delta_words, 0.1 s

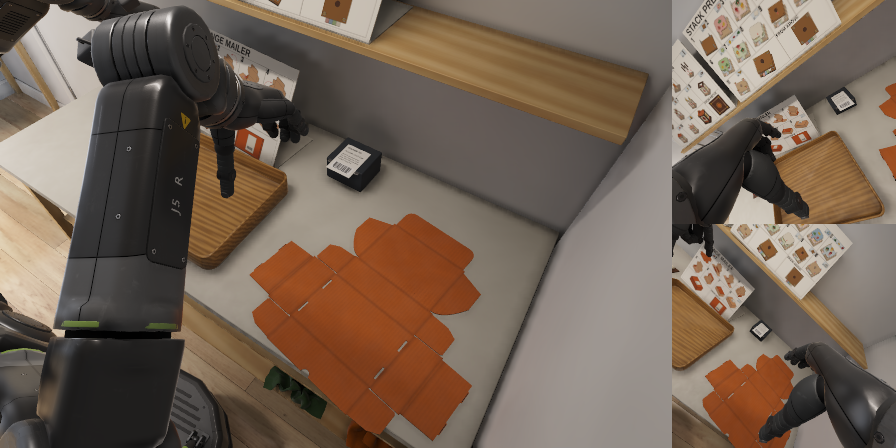R -103 373 403, 0 100 0, 44 0 90, 96, tips 15 -12 123, 21 106 124, 4 106 125, -13 107 122, -28 104 102. L -311 411 682, -1 100 2, -42 1 -91, 72, tips 15 12 123, 15 -105 124, 6 -44 75, -10 -40 66, -21 -39 60. Base. Camera 894, 1 78 62, 100 -1 0

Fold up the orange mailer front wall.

R right 0 L left 2 down 40 away 15 tipaway 2 ccw 1 tipleft 1 close 1t500500500i500500501m500500500r500500500l501500500
